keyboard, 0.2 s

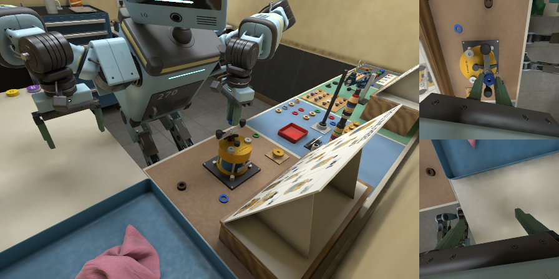R -320 367 474, 0 100 0, -75 0 -66, 110. L 98 387 619, 0 100 0, -44 0 90, 24. Base. Camera 577, 4 61 79, 100 -6 0

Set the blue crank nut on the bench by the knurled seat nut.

L> d15 r5 w36 e7 x9
